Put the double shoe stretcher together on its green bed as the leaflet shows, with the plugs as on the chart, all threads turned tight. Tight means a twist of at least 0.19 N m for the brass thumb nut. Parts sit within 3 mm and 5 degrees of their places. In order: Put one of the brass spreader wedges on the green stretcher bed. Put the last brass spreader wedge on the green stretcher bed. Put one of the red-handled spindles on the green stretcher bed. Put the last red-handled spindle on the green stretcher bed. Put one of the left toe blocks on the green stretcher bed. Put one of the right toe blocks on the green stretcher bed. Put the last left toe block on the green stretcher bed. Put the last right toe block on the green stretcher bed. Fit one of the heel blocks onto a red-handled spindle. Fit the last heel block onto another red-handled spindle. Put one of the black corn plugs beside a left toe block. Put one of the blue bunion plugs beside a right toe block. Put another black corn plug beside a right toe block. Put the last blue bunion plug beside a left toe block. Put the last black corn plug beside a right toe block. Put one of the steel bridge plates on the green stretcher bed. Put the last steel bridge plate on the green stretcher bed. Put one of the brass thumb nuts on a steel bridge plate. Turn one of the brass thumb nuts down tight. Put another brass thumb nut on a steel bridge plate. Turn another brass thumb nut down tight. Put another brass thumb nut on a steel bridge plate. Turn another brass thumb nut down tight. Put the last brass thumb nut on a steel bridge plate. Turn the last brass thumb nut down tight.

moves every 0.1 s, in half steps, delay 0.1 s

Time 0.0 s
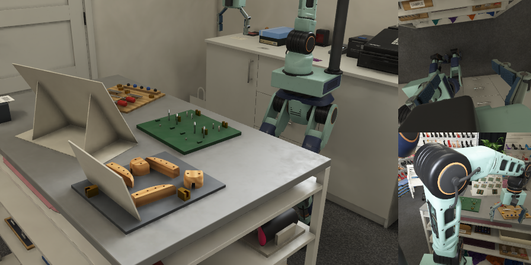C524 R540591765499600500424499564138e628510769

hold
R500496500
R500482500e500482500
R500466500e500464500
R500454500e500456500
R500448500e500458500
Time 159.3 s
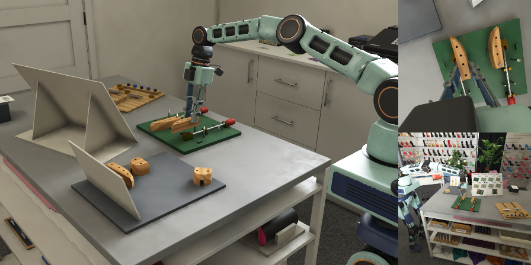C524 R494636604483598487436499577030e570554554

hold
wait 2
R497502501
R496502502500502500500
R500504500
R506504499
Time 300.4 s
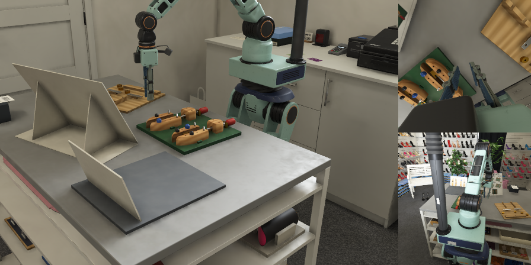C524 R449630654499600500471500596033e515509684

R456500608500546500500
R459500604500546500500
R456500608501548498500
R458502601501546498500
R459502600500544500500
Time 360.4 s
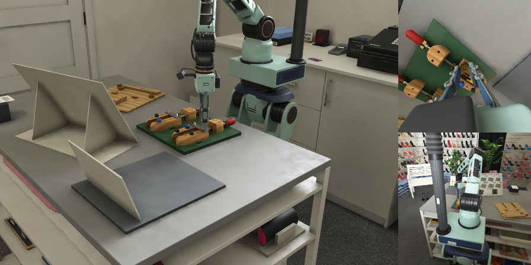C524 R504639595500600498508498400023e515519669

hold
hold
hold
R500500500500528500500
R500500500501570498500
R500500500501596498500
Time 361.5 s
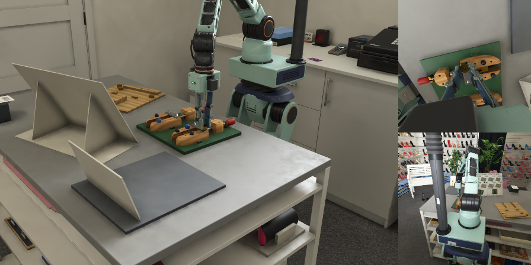C524 R504639595500600498419499441023e523516665

R501502498501604498500
R501502498501602498500
R501502498501602496500
R501502498501602496500
R503502499499604497500
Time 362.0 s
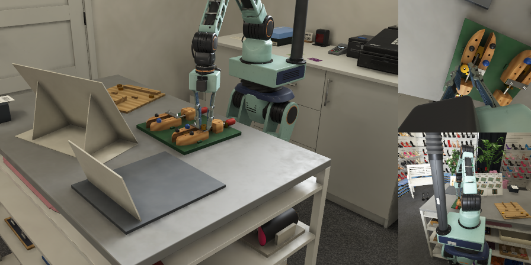C524 R504639595500600498406500535023e532514661

R503502499501604498500
R503502499501602498500
R503502499499604497500
R503502499499604497500
R503502499499602497500
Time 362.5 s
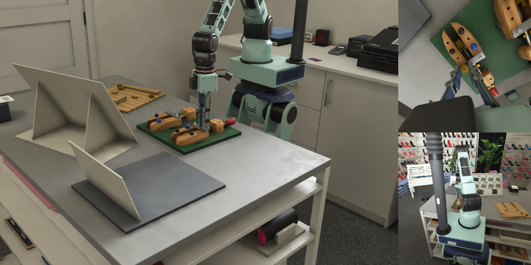C524 R504639595499600498468502595023e540514657

R503502499501602498500
R503502499502602497500
R503502499502604497500
R503502499501604498500
R503502499501604498500
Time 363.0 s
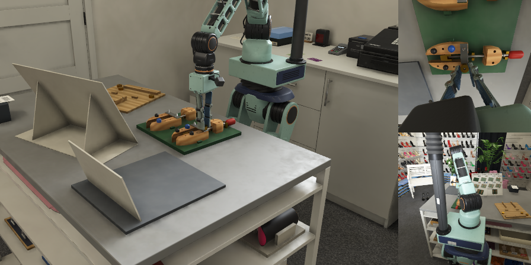C524 R504639595500600498568502573023e547516653

R503502499502604497500
R503502499502604497500
R503502499502602497500
R504502501502602497500
R504502501502604497500
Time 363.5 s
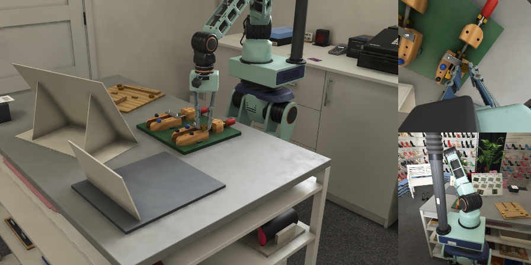C524 R504638595499600498600500494023e556519649

R504502501501576498500
R504502501501534498500
hold
hold
R504502501499500497510
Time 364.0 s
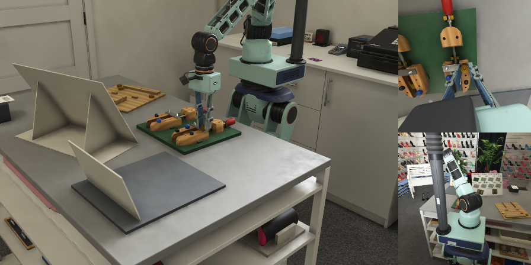C524 R504638595499600498576499435023e560521646

hold
hold
R499502502500498500500
R499502502500488500500
R500500500500452500500
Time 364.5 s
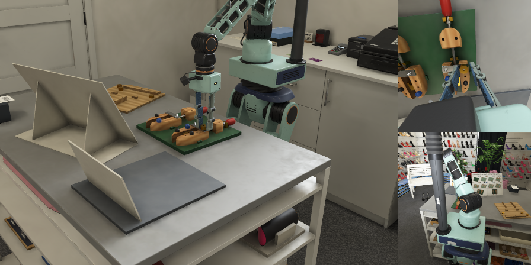C524 R505639595500600498576498435033e560521647

R498500499499414502500
R499500502499398502500
R500500500499396502500
R500500500499396502500
R500500500499398502500
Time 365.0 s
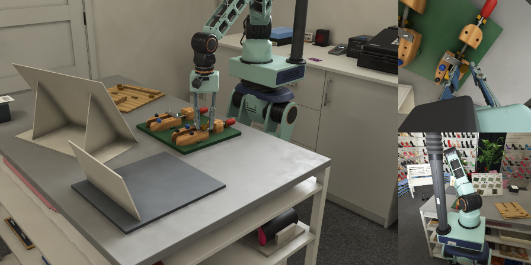C524 R504639595500600498600500503033e554518649

R500500500499396502500
R499500502499398502500
R500500500499396502500
R500498500499396502500
R500498500499398502500
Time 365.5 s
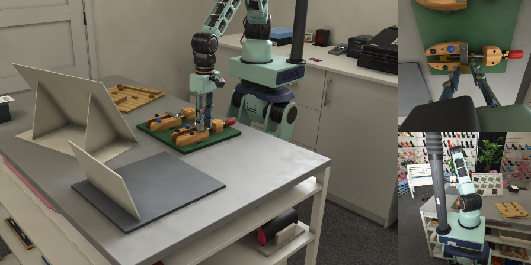C524 R504639595500600498561502579033e546516654

R499500502499396502500
R499500502499396502500
R498500499499398502500
R499500497500398500500
R500500500500398500500
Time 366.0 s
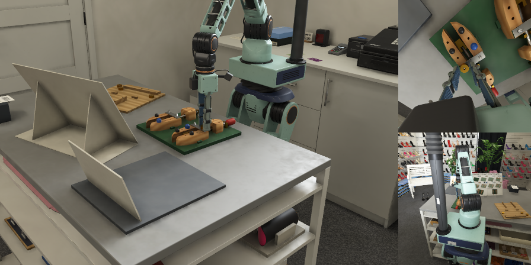C524 R504639595499600498459502591033e538514658

R500500500499396502500
R500498500499396502500
R500500500499398502500
R500500500499398502500
R499500502499396502500
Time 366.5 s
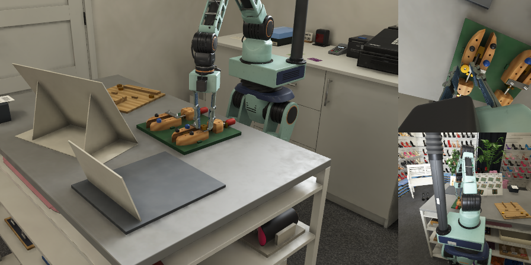C524 R504639595500600498401500517033e530515662

R500500500499398502500
R500500500501396503500
R500500500501396503500
R500500500500400500500
R498500499500396500500
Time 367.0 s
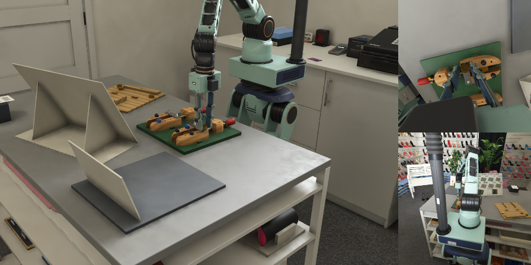C524 R505639595499600498431498427033e522516666

R497500501499396502500
R500500500499408502500
R502500501499444502500
R500500500500480500500
R500500500
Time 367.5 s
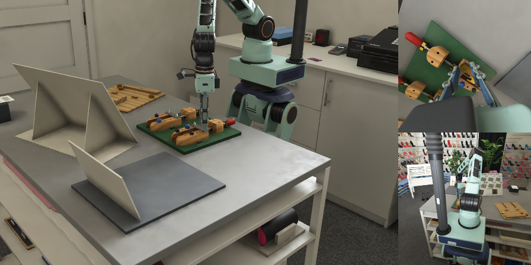C524 R504639595500600498507498400033e514519669

R500500500500502500481
hold
R500500500
hold
hold
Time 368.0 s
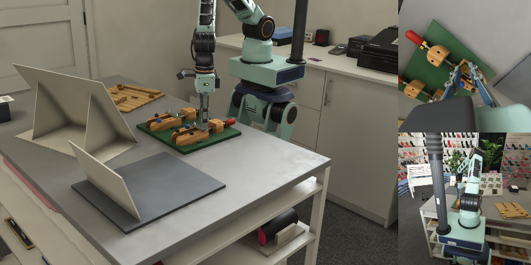C524 R504639595500600498508498400023e514519669

hold
R500500500500510500500
R500500500500548500500
R500502500501584498500
R500502500501600498500
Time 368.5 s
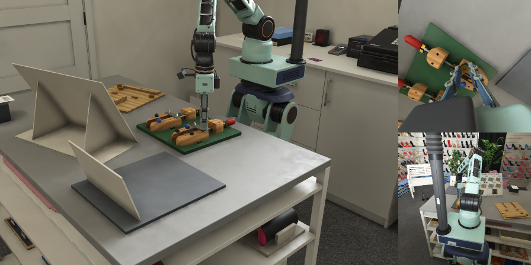C524 R504639595500600498500498400023e516518668

R500502500501602498500
R500502500501604498500
R500502500501604498500
R500502500501604498500
R500502500501602498500
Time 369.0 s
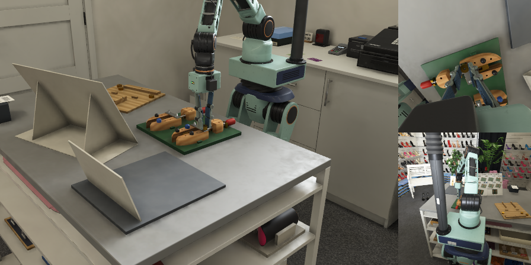C524 R504639595500600498413498451023e524516665

R502502501502604497500
R502502501501604496500
R503502499501602498500
R503502499501604498500
R503502499501604498500
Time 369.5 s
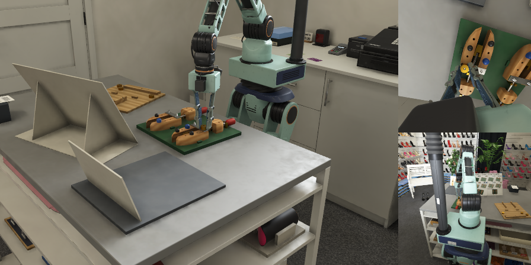C524 R504639595500600498406501535023e532514661

R503502499499604497500
R503502499501604496500
R503502499501604496500
R503502499501602498500
R503502499501604498500
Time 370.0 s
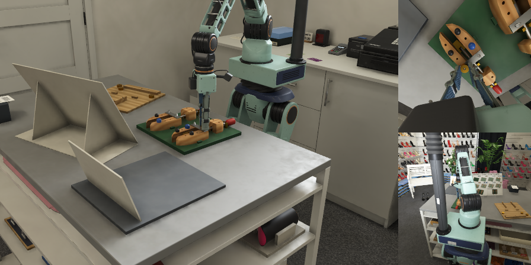C524 R504639595500600498487502599023e540515657

R503502499501604498500
R503502499501602498500
R503502499502604497500
R503502499502604497500
R503502499502604497500
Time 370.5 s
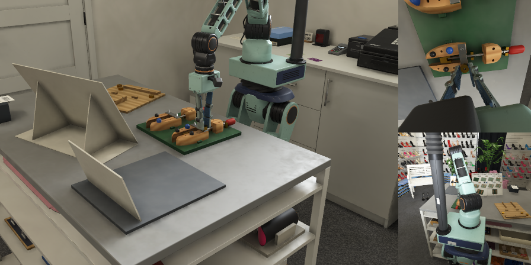C524 R504639595499600497568502573023e548516653

R503502499501602498500
R503502499501604498500
R503502499502604497500
R503502499502602497500
R503502499502592497500
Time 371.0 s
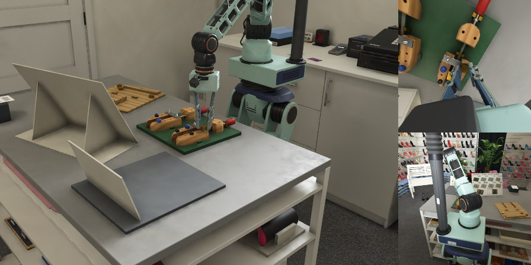C524 R504639595499600498596500474023e556519648

R503502499501556498500
R503502499499518497510
hold
R503502499
hold
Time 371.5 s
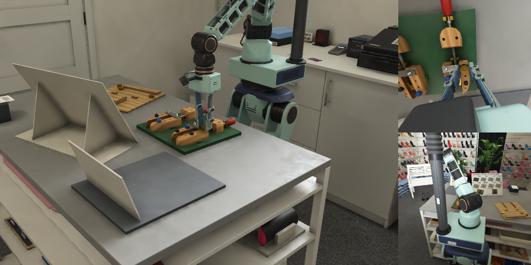C524 R505639595500600498576498435032e560521646

R499500502500490500500
R499500502499452502500
R500502500499414502500
R500502500499400502500
R498500499499396502500
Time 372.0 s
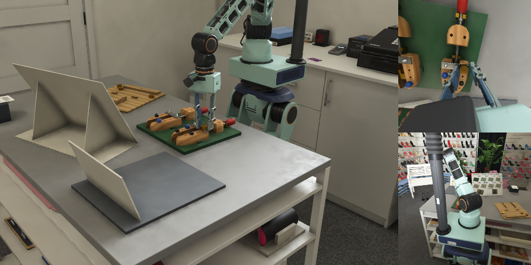C524 R505639595500600498593499464033e557520648

R500498500499398502500
R500498500499398502500
R500500500499398502500
R500500500499396502500
R500500500499396502500
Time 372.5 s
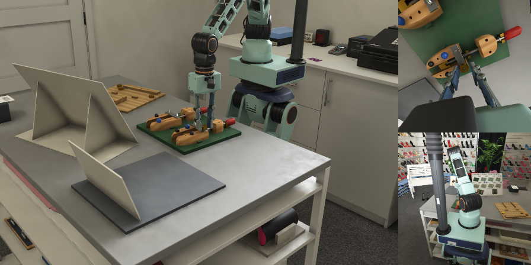C524 R505639595500600498582501557033e549517652

R499498502499396502500
R499500502499398502500
R500500500499398502500
R500500500499398502500
R498500499499398502500
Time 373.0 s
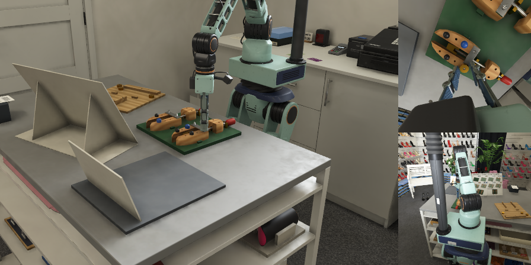C524 R505639595499600498497502600033e541515656

R498500499500398500500
R500498500500408500500
R500500500500446500500
R500500500500482500500
hold
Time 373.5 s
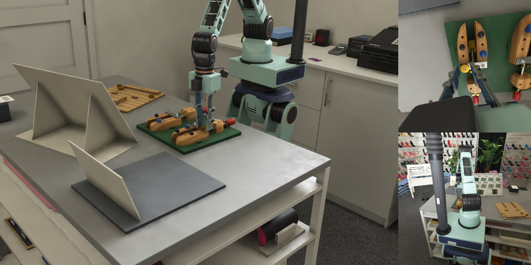C524 R504639595500600498425501566033e534515659

hold
R500500500499458502500
R500500500499414502500
R499500502499398502500
R500500500499396502500
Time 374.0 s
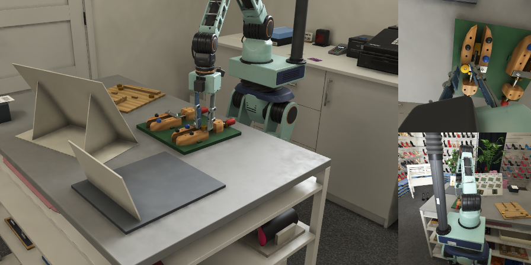C524 R504639595500600498407500538033e531515661

R500500500499398502500
R500500500499398502500
R500500500501396503500
R500500500502404501500
R500500500500442500500
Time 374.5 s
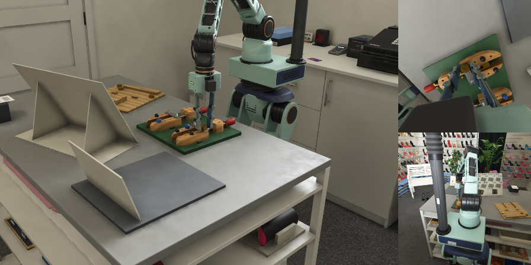C524 R504639595500600497413498451033e523516665

R498500499
hold
hold
R502500501500500500480
hold
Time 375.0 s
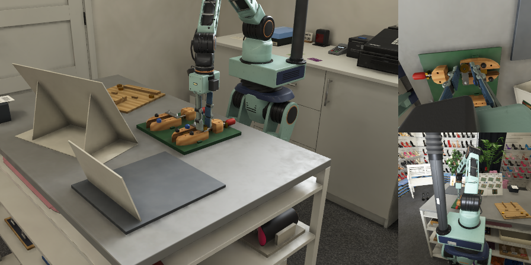C524 R504639595500600498435498424033e521517666

R500500500
hold
hold
hold
R500500500500508500500
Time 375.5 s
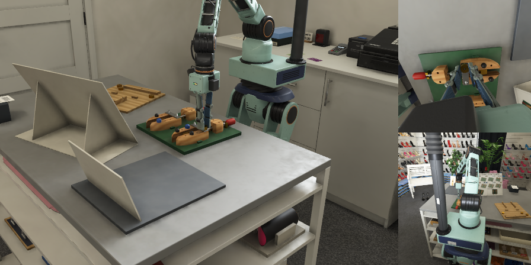C524 R504639595500600498435498424023e521517666

R500500500501542498500
R500500500501580498500
R500500500501598498500
R500500500501602498500
R502500501501602498500
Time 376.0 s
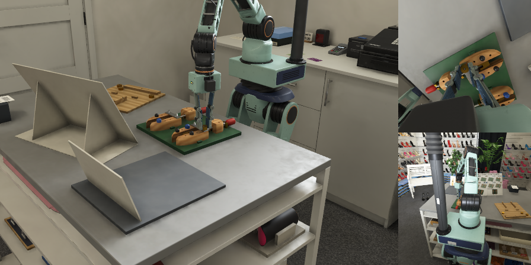C524 R504639595500600498407499464023e525516664

R502500501501600498500
R502502501501600496500
R502502501501600496500
R502502501502600497500
R503502499501600498500
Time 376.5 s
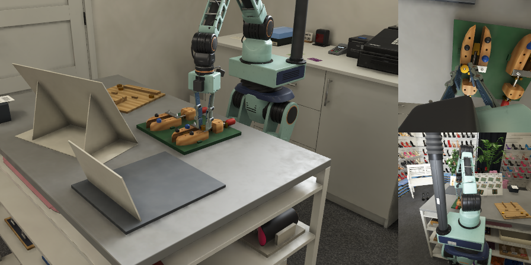C524 R504639595500600497412501548023e533514660

R503502499501602498500
R503502499499602497500
R503502499499600497500
R503502499499600497500
R503502499501598498500
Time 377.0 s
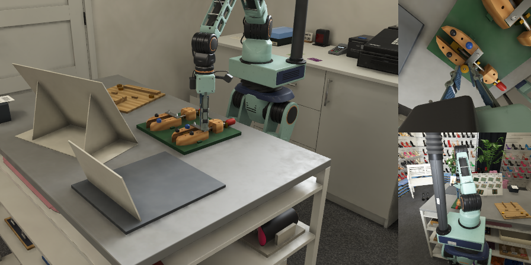C524 R504639595499600498498502600023e541515656

R503502499502594497500
R503502499501574498500
R503502499501550498500
R503502499501540498500
R503502499501536498500
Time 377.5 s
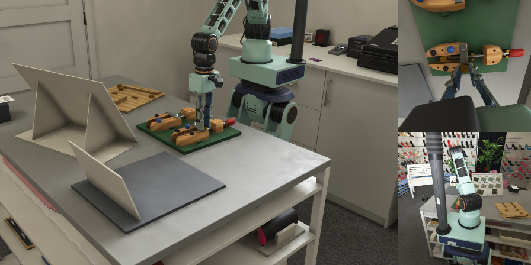C524 R504639595499600498564502577023e547516653

R503502499501534498500
R503502499501536498500
R503502499501536498500
R503502499501536498500
R503502499501534498500
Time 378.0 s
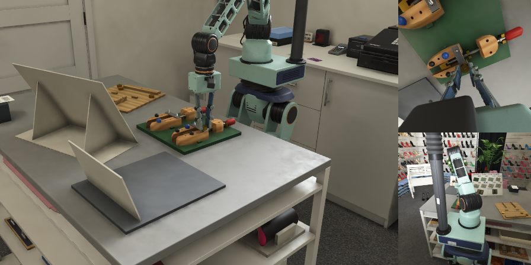C524 R504639595499600498588502547023e550517651

R503502499499534497500
R503502499499536497500
R503502499501536498500
R503502499501534498500
R503502499501536498500
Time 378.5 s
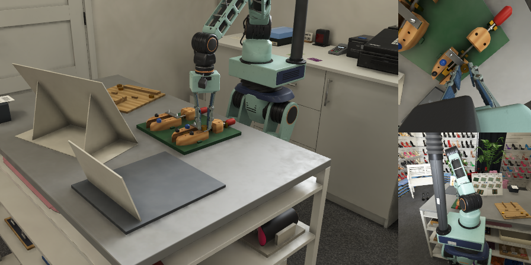C524 R504639595499600497598501518023e553518650

R503502499502536497500
R503502499501536496500
R503502499499536497500
R503502499501534498500
R503502499501534498500
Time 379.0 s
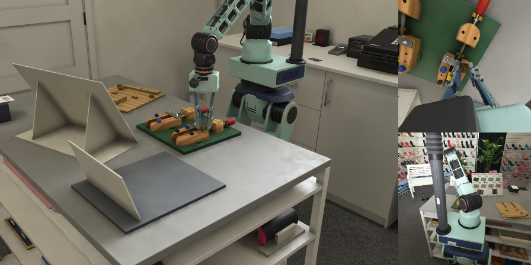C524 R504639595499600498598500480023e556519649

R503502499501536498500
R503502499501536498500
R503502499499536497500
R503502499499534497500
R503502499501532498500
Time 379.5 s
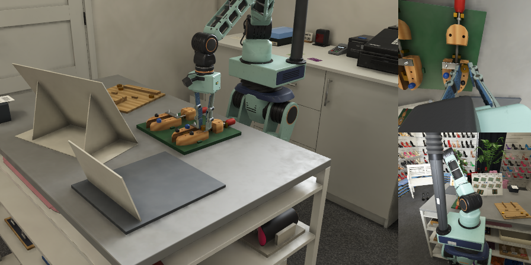C524 R504639595499600498587500451023e559520647

R503502499501520498500
hold
hold
R503502499499500497510
hold
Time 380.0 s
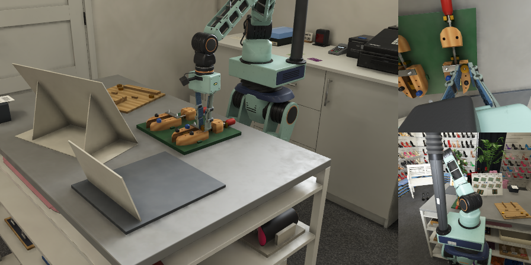C524 R504639595499600498576499435023e560521646

hold
R500500500500498500500
R499500502500492500500
R499500502499456502500
R497500501499416502500
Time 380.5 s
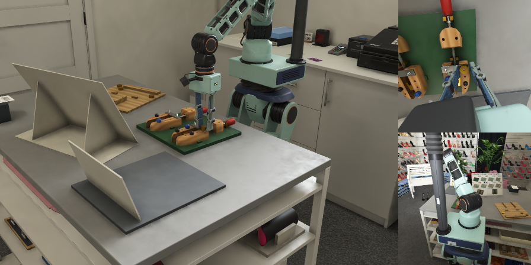C524 R505639595500600498577498437033e559521646

R500500500499398502500
R501498498499396502500
R500498500499398502500
R498500499499396502500
R498500499499398502500
